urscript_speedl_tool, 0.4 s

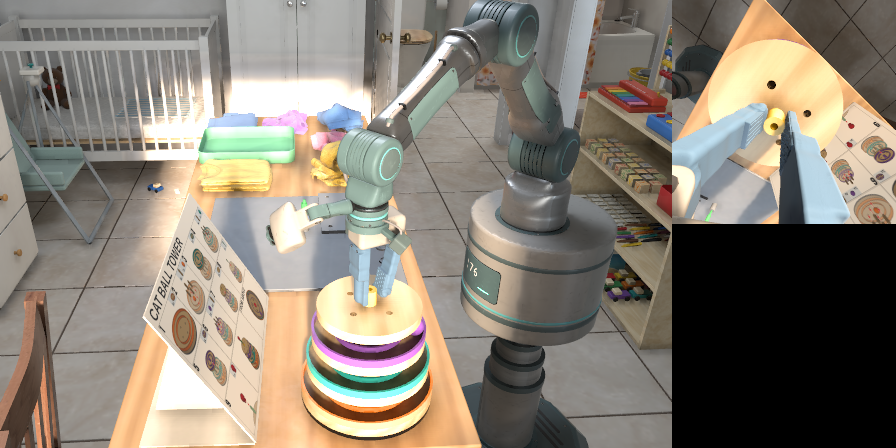R 53 606 884, 0 100 1, -89 0 -45, 22. Base. Camera 823, 0 47 88, 100 -1 0

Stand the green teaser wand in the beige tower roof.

speedl(in_tool([0.000, 0.002, -0.014, 0.00, 0.00, 0.00]), a=5)
rq_move(163)
set_base([0.000, 0.000, 0.000])
